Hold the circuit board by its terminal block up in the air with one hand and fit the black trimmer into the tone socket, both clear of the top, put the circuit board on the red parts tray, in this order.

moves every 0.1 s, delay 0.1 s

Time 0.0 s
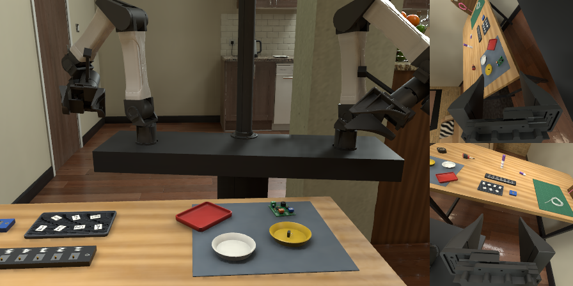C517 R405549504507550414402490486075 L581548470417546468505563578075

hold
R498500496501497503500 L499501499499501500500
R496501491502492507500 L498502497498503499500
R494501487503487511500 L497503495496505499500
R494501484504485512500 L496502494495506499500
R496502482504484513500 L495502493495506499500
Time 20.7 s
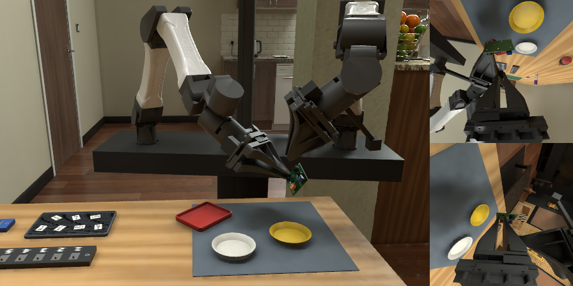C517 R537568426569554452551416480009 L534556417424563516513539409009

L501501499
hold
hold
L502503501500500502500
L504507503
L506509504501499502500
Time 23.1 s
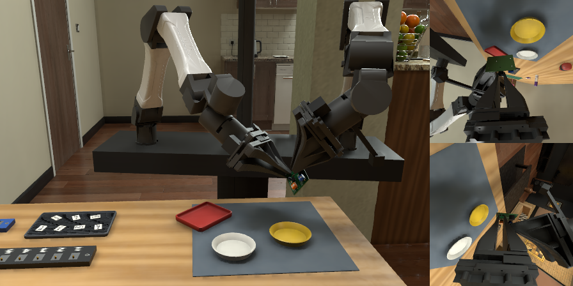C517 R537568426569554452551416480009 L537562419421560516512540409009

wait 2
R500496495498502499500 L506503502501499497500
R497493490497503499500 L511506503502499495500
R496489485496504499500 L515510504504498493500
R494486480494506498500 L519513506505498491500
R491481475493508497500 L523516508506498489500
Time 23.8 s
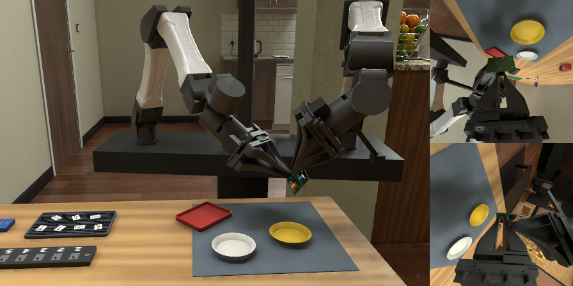C517 R536567425568554451551416479009 L538563419423561516513540409009

R489477471491509497500 L527519510507497488500
R487475468490510497500 L530521512509497486500
R485473466489511497500 L532524513510497485500
R484471464489512497500 L534525514510496484500
R483470462489512496500 L535527515511496483500
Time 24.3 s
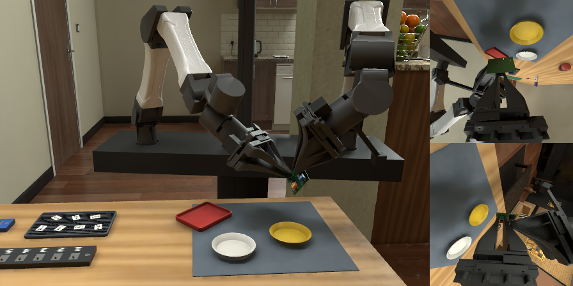C517 R536567424568553450551416479009 L539563419423562516513539409009

R483470462488512496500
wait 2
R488475471491509497500 L525519512509497488500
R492482480494506498500 L518513509507498492500
R496488489496503498500 L511508507505499495500
R499494497498501499500 L505503504503499499500
R502499503500499499500 L500499503502500501500
R504502508501498500500 L496495501500501503500
R504502508501498500500 L496494500
R502502506501498500500 L497494499500500503500
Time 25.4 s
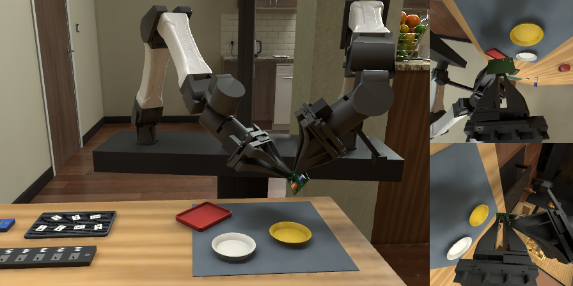C517 R537568426569554452551416480009 L539563420422561516512540409009

R502503506
hold
R502502505 L497494499
R501500502501500500500 L499496500500499502500
R499498499500501500500 L500498501501499500510
R500498499 L501499501501500500506
hold
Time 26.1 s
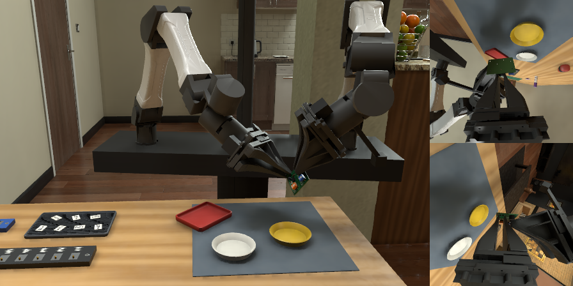C517 R537568425569553451550416480009 L539563419422561516513540409018

L500499502
L500499501
L501496499
L502491498
L504485495500499501500
R499497499499501500500 L507480495
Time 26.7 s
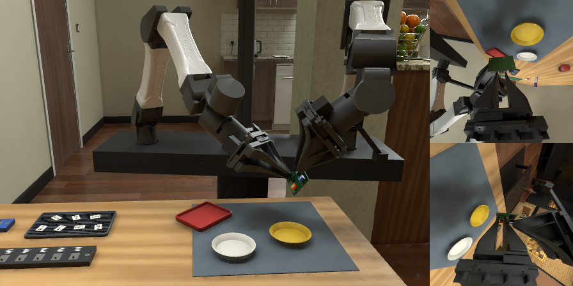C517 R537568426569554452551416479009 L540561419422561516513540409015

R494499500499504505500 L517476498500497501500
R488502502500507511500 L528475503500495501525
R483503503501509515500 L537482508500493501500
R482504504501510516500 L540489512500492501500
R481504503500510516500 L539494516500492500500
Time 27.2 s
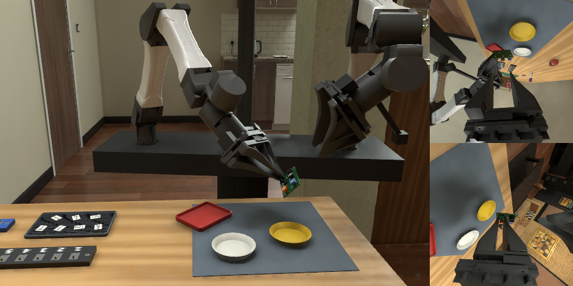C517 R532570427555564447561425473009 L552552420421560510520540411040

R481503502500510516500 L535496516500493500500
R481501502500509515500 L522496511
R481500502500509515500 L509498506501498501500
R481501502500510516500
R482501503500510516500
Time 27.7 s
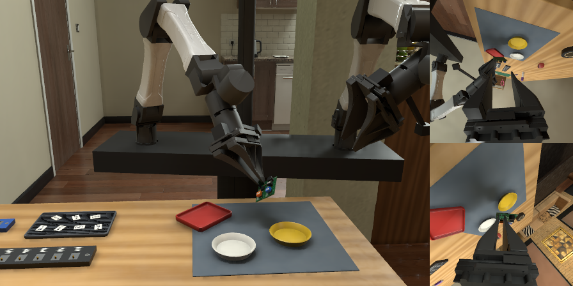C517 R521574429525577442574446460009 L563551424420560503527540413040

R482501504500510515500
R482502504500510515500
R481503504500510516500
R481504504501510516500
R480506505501510516500
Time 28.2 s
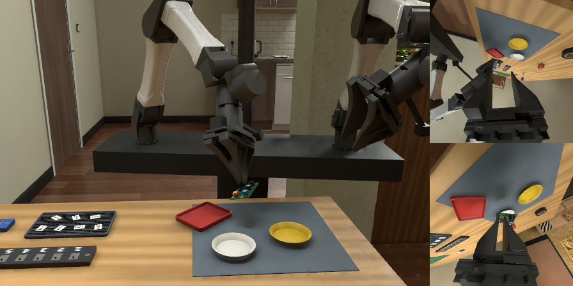C517 R513575431496581441578465448009 L563551424420560503527541413040

R481507504501510516500
R481506504501510517500
R482505504500510516500
R482507504500508513500
R482511504500506510500
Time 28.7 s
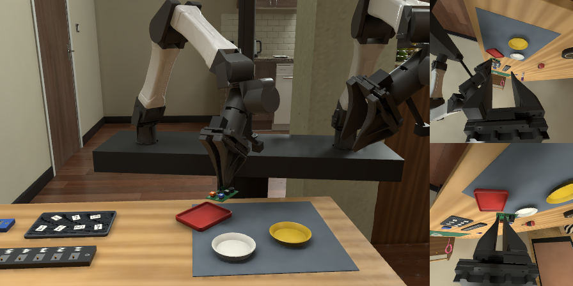C517 R503578434464576446574488434009 L563551424420560503527541413040

R485513503500504506500
R489514503
R491512502
R492509501500500501500
hold
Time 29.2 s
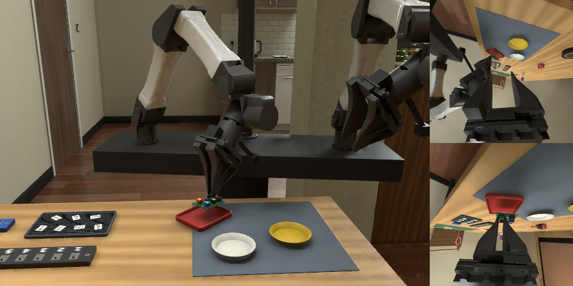C517 R497584435455573449571495430009 L563551424420560503527541413040

R497500499
hold
hold
R497504498
R496510497499500501500
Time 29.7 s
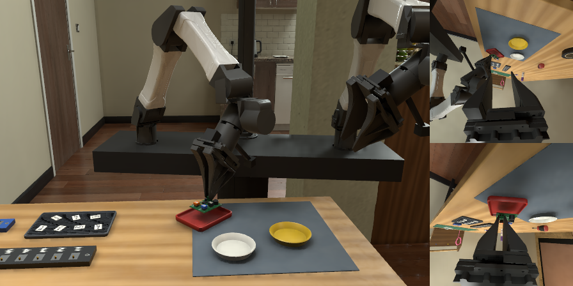C517 R495586435454573449571495430009 L563551424420560503527541413040

R497512498
R499511499500500501500
R498509500
R498508500
hold
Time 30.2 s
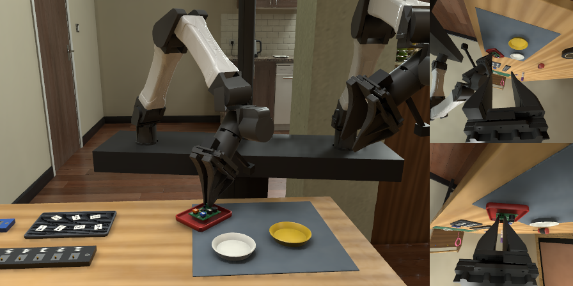C517 R495590435454573449571496430009 L563551424420560503527541413040

hold
hold
R499503500
hold
R498504500
R499503500
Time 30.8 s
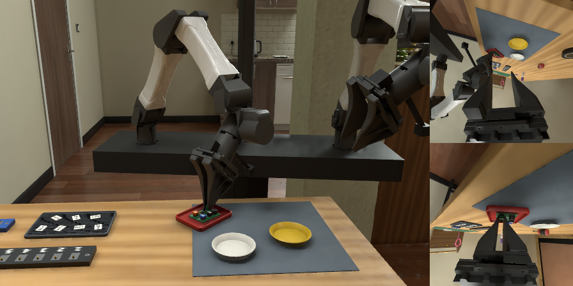C517 R495591435454573449571496430009 L563551424420560503527541413040

R499503500
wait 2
R498502500500501501510
R499502500500501501509
hold
R499502500500500500500
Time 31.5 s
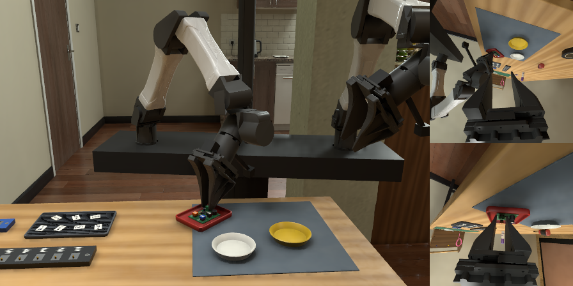C517 R495591435453572449571496429019 L563551424420560503527541413040

R499498500
R500491502
R498482506
R494471509
R492464516499500499522
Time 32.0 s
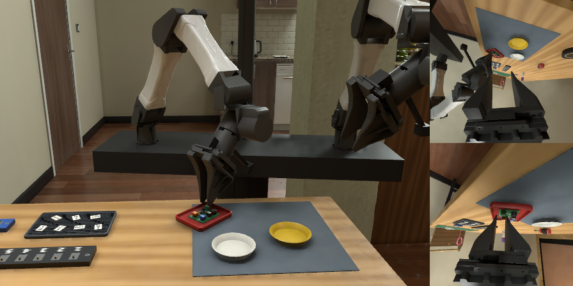C517 R494586437453572449571497429018 L563551424420560503527541413040

R488464526
R485469531
R484474531
R488481522
R493490512
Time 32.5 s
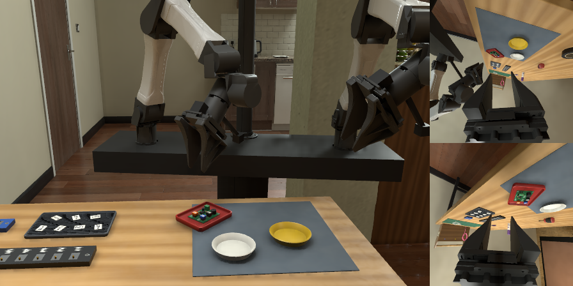C517 R488572449454573449571496430040 L563551424420560503527541413040

hold
hold
hold
hold
hold
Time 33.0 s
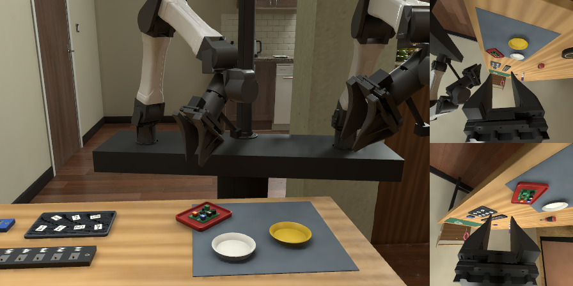C517 R487571450454573449571496429040 L563551424420560503527541413040

hold
hold
hold
hold
hold
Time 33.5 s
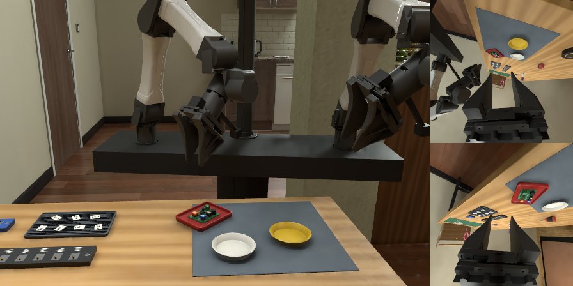C517 R487571450454573449571496429040 L563551424420560503527541413040

done
